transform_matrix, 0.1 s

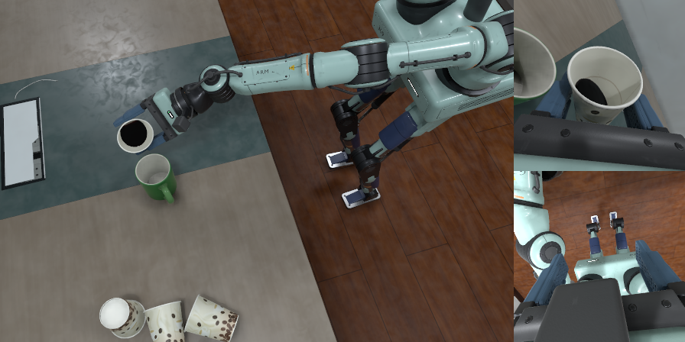R 297 10 1166, 0 0 -100, 0 -100 0, 94. L 759 106 891, 93 10 -35, 33 -64 69, 65. Camera 629 630 1662, -13 -42 -90, -96 28 1
right matrix: 1.000 -0.001 0.000 0.297 -0.001 -1.000 0.000 0.010 0.000 0.000 -1.000 1.166; gripper: 0.094
left matrix: 0.156 0.328 0.932 0.759 0.762 -0.640 0.097 0.106 0.628 0.695 -0.350 0.891; gripper: 0.065

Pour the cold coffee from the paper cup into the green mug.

right matrix: 1.000 -0.001 0.000 0.297 -0.001 -1.000 0.001 0.010 0.000 -0.001 -1.000 1.166
left matrix: 0.078 0.317 0.945 0.764 0.865 -0.493 0.093 0.111 0.495 0.811 -0.313 0.893; gripper: 0.064
